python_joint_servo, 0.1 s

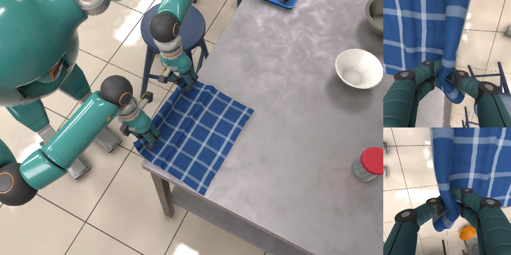R joints 120 28 -62 96 77 -101 73, 491 88 793, 20 6 -98, 93 31 21, 0, tips 0 -5 143, 12 9 145, -12 9 145. L joints 99 98 -51 136 -88 88 -96, 435 284 793, 20 6 -98, -93 -31 -21, 0, tips 0 6 143, 12 -7 145, -12 -7 145. Torso joints 261. Camera 852 -93 1723, -29 29 -91, 70 72 0
right.servo_j([2.096, 0.494, -1.075, 1.682, 1.337, -1.754, 1.267])
right.gripper.move(0.000)
right.move_thumb(0.000, -0.005, 0.143)
right.move_index(0.012, 0.009, 0.145)
right.move_middle(-0.012, 0.009, 0.145)
left.servo_j([1.732, 1.712, -0.896, 2.372, -1.539, 1.537, -1.683])
left.gripper.move(0.000)
left.move_thumb(0.000, 0.006, 0.143)
left.move_index(0.012, -0.007, 0.145)
left.move_middle(-0.012, -0.007, 0.145)
torso.move(0.261)

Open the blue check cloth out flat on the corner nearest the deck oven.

right.servo_j([2.100, 0.495, -1.070, 1.686, 1.342, -1.761, 1.271])
right.gripper.move(0.037)
right.move_thumb(0.000, -0.031, 0.146)
right.move_index(0.012, 0.031, 0.147)
right.move_middle(-0.012, 0.030, 0.147)
left.servo_j([1.736, 1.717, -0.891, 2.376, -1.529, 1.542, -1.683])
left.gripper.move(0.037)
left.move_thumb(0.000, 0.032, 0.146)
left.move_index(0.012, -0.032, 0.147)
left.move_middle(-0.012, -0.029, 0.147)
